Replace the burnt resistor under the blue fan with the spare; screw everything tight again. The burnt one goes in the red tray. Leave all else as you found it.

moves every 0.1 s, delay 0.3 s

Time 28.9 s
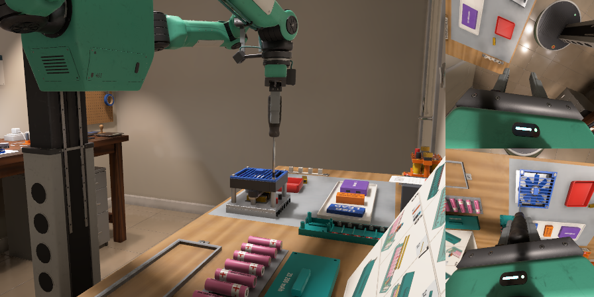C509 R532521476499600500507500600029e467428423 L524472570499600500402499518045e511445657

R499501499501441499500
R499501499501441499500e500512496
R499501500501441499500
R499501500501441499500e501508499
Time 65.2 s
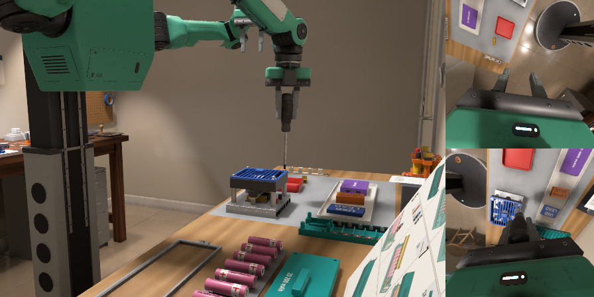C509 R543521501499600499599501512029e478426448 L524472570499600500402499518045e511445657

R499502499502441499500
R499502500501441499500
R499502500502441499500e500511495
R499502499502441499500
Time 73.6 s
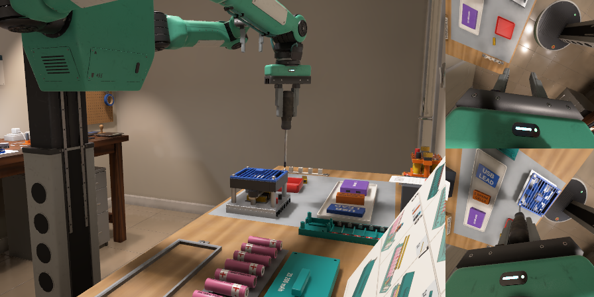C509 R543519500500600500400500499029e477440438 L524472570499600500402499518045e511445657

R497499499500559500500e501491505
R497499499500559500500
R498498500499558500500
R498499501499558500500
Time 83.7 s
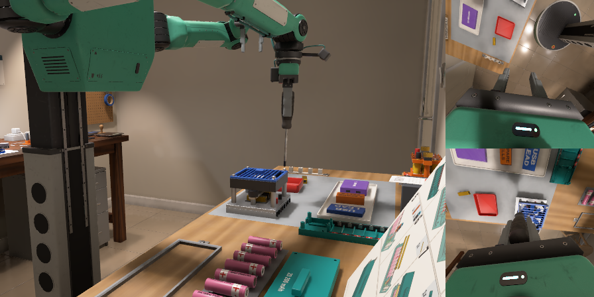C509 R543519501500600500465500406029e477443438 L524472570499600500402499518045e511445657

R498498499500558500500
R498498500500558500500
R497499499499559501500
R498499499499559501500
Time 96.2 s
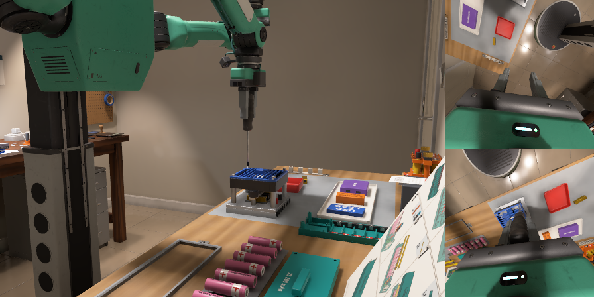C509 R519521512500600500559500581029e474419445 L524472570499600500402499518045e511445657

R499505499501446500500
R499505499502444500500e502517491
R499504499502444500500
R499504499502444499500
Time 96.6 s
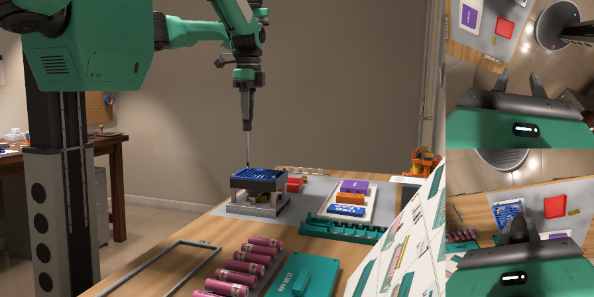C509 R518521512500600499529501596029e475422443 L524472570500600500402500518045e511445657

R499504499502444499500
R499504499502444499500
R499504500502444500500e501513495
R499504500502444500500
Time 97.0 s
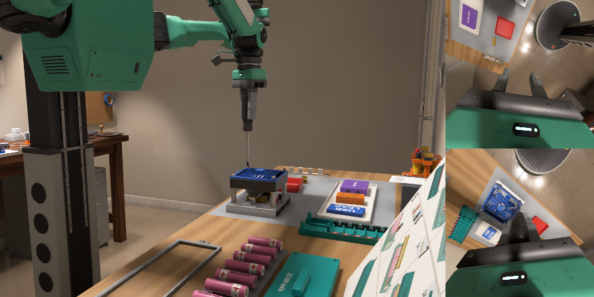C509 R519521511500600499440500580029e475429439 L524472570499600500402499518045e511445657

R499503500502444500500
R499503500502444500500
R499502500502444500500
R499501500502444500500e501510498
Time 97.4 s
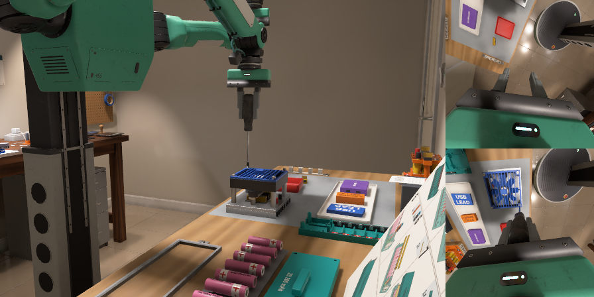C509 R519521511500600499400500509029e475433437 L524472570499600500402499518045e511445657

R498501501502444500500
R498501501502444499500
R498501501502444500500
R499501501502444500500e501509499
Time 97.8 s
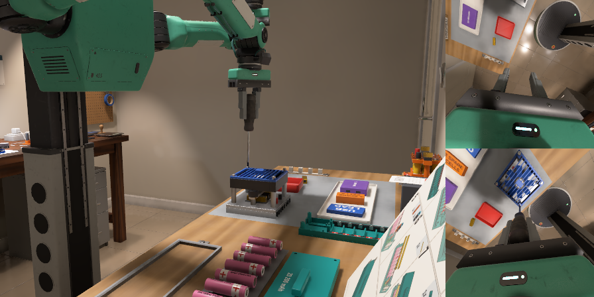C509 R519521511499600499426499433029e475436435 L524472570499600500402499518045e511445657

R498501501501444500500
R498501501501448500500
R498501500501467500500
hold
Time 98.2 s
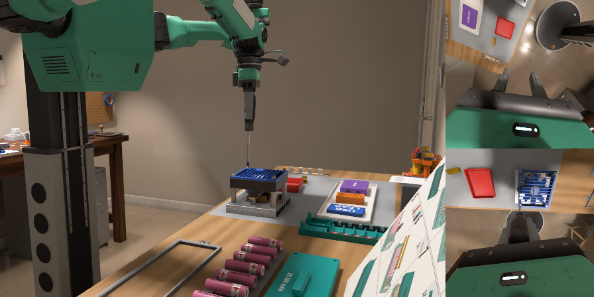C509 R519521511500600499490499400029e475439435 L524472570499600500402500518045e511445657

hold
hold
R498496500
R498493500501503500500
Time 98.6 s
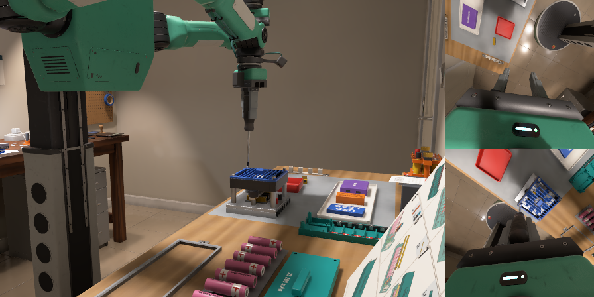C509 R519521512500600499539499408029e476441434 L524472570499600500402499518045e511445657

R498493499500524500500
R498496499500547500500e500491503
R498498499500556500500
R499499499499558500500
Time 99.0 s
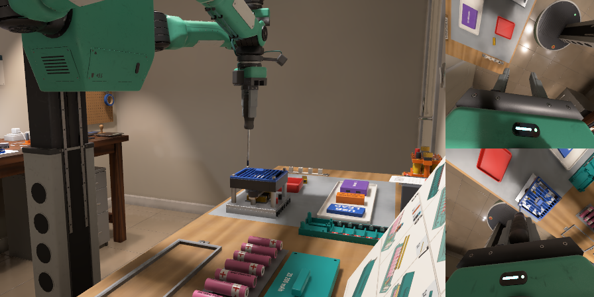C509 R519520512500600500533500405029e475440434 L524472570499600500402499518045e511445657

R498499499499558500500
R498499499500558500500
R498499498500559500500
R498499498499559500500e500491504
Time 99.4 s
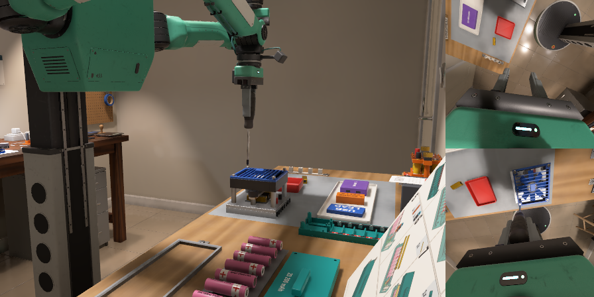C509 R519520511500600500451500413029e475436435 L524472570499600500402499518045e511445657

R498499500499559500500
R498499500500558500500e500490505
R498499500500558500500
R497499500499559500500
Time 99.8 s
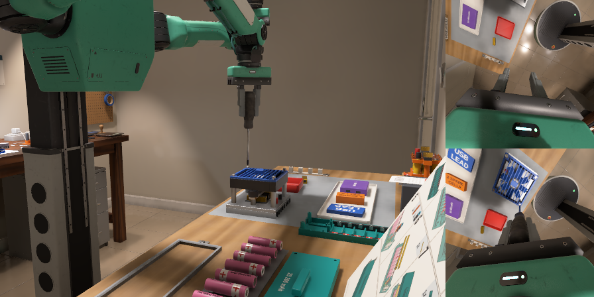C509 R519519511500600500402500482029e475433435 L524472570499600500402499518045e511445657

R498499500499559500500
R498499500500558500500e499487507
R498499499500559500500
R498498500499559500500
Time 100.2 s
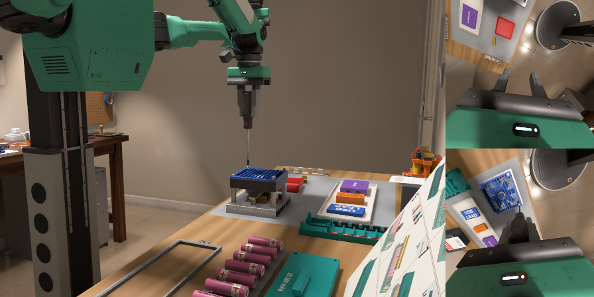C509 R519520511500600500424500565029e475428438 L524472570499600500402499518045e511445657

R498498500499559501500
R499499500499559500500
R499499500499558500500e499484515
R498499500499558500500
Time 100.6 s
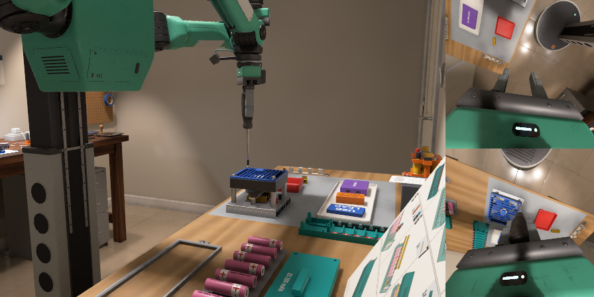C509 R519519512500600500502500600029e474422441 L524472570499600500402499518045e511445657

R499499500499558500500
R499499500500555500500
R499498499500534500500
R498499499500512500500
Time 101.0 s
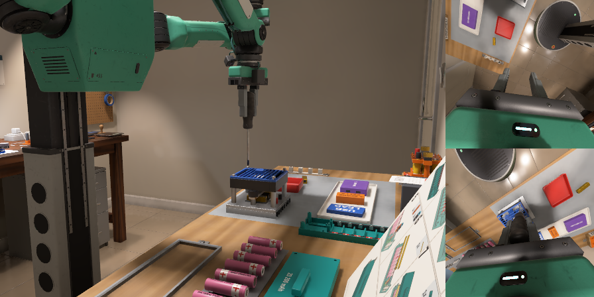C509 R519520512500600500585500553029e473413449 L524472570499600500402499518045e511445657

hold
R499499500500500500500
hold
R498499500
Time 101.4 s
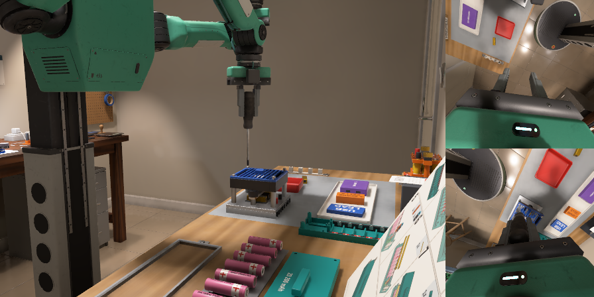C509 R519520512500600500597500525029e473410451 L524472570499600500402499518045e511445657

R498502500
R498505500500496500500
R498505500501476500500
R498503500501454500500
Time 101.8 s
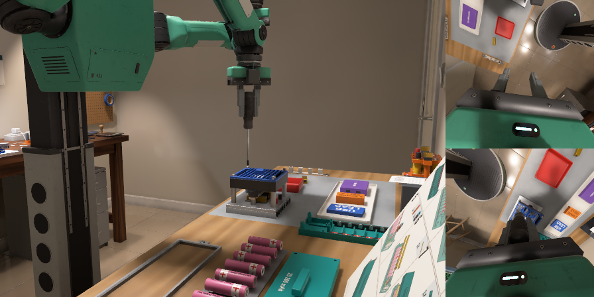C509 R519520512500600500597500525029e473411451 L524472570499600500402499518045e511445657

R498502499501443500500
R498502499502440500500
R498502499502441500500e503519487
R499502499502441499500
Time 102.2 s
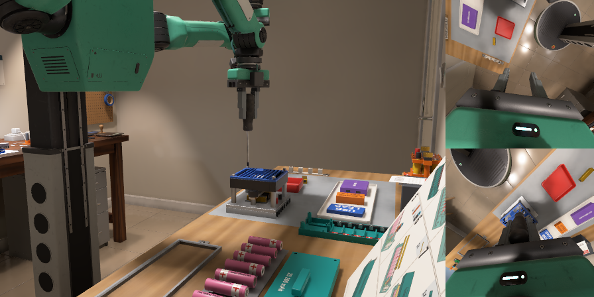C509 R519521512500600499576501565029e474415449 L524472570499600500402500518045e511445657

R499502499502441499500
R499502500502440499500
R499502500502441499500e501516491
R499502500502441500500
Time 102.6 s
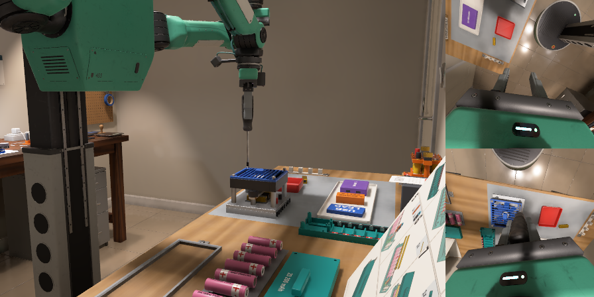C509 R519521511499600499487501599029e475423442 L524472570499600500402500518045e511445657

R500502500503440500500
R499501500503440500500
R499501500503441499500e501513494
R499501501503441499500
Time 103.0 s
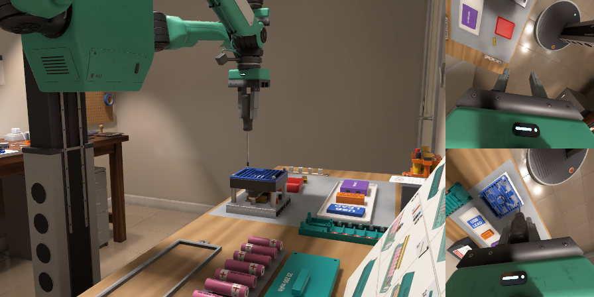C509 R519521511499600498421500562029e475428440 L524472570499600500402499518045e511445657

R499501501502441500500
R499501501502441500500
R499501501502441500500e500512495
R499501501503441500500
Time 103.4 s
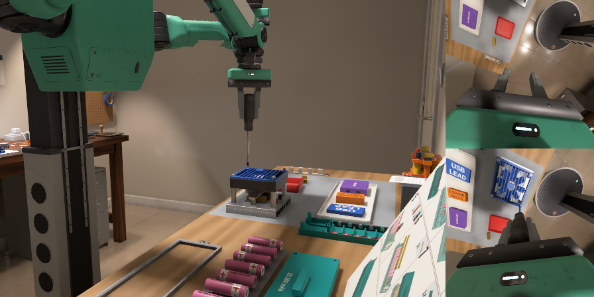C509 R519521511500600499406499467029e475434437 L524472570499600500402500518045e511445657

R498501501502440500500
R498501501502441500500e501509499
R498501501502441500500
R498500501502445500500
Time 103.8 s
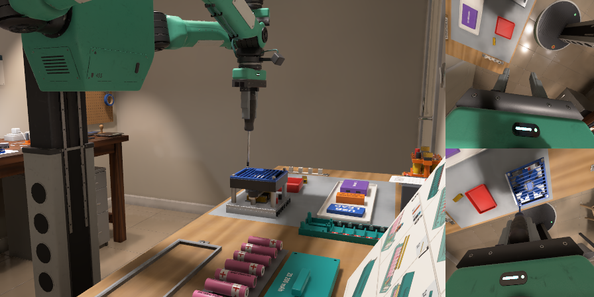C509 R519521511500600499455499411029e476437435 L524472570499600500402499518045e511445657

R498497501501465500500
R498493501501491500500
R498493500501522500500
R498496499500546500500e500491503
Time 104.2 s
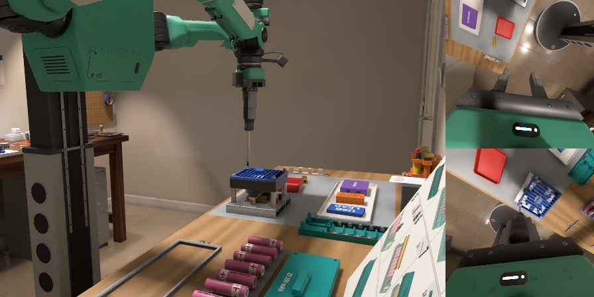C509 R519521512500600499537499407029e476440434 L524472570499600500402499518045e511445657

R498498498499556500500e500491503
R498499499499558500500
R499499499500559500500
R499499499500558500500e500492504
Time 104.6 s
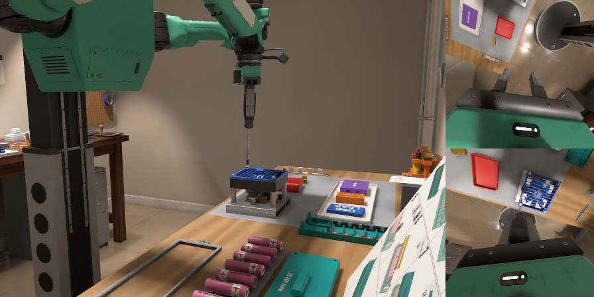C509 R519519512500600500494500400029e475438434 L524472570499600500402499518045e511445657

R498499499499559500500
R497499500499559500500
R497498499499559500500
R498499499500558500500
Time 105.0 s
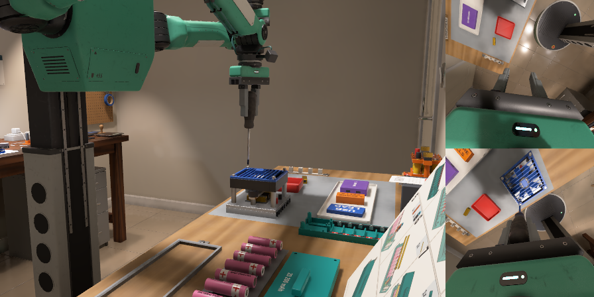C509 R519520511500600500419500442029e475434435 L524472570499600500402499518045e511445657

R498499500500558500500e500489506
R498499499499558500500
R498498500499559500500
R498499500500559500500
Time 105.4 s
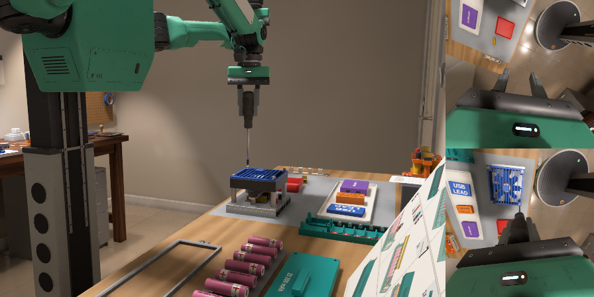C509 R519519511500600500403500526029e475430437 L524472570499600500402499518045e511445657

R498499500500559500500e500487510
R498499500499559500500
R498498500499558500500
R498499500499558500500
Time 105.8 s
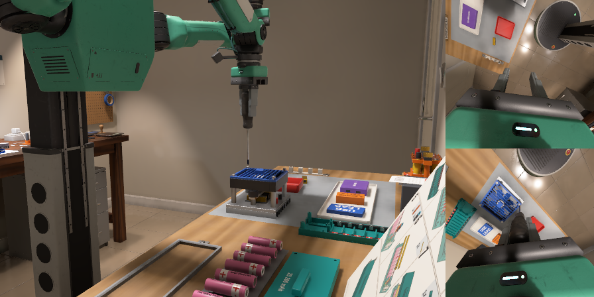C509 R519519512500600501459499591029e474425440 L524472570499600500402499518045e511445657

R499499500499559500500e499485515
R499499500499559500500
R499499500500558500500
R499499499500554500500
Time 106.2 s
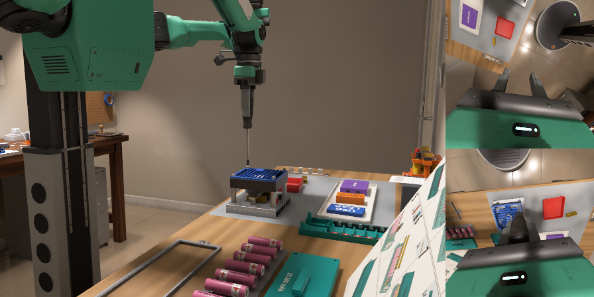C509 R519519512500600500544500590029e474418445 L524472570499600500402499518045e511445657

R499499499500534500500
R499498500500512500500
R498499499
hold
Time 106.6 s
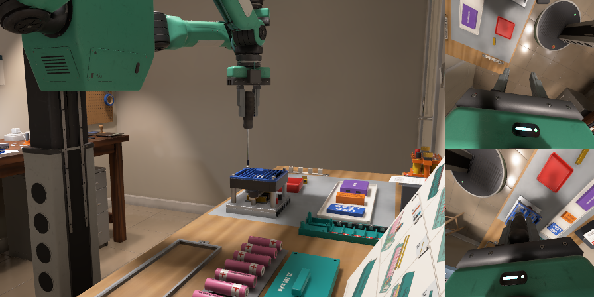C509 R519519512500600500596500529029e473410451 L524472570499600500402499518045e511445657

hold
hold
R498502500
R498505499500496500500
R498505499500476500500
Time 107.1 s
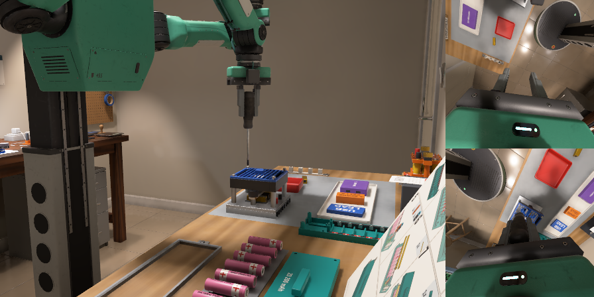C509 R519519512500600500597500525029e473409452 L524472570499600500402499518045e511445657

R498503500501454500500e504516489
R498502499501443500500
R498502499501440500500
R498502499502440500500
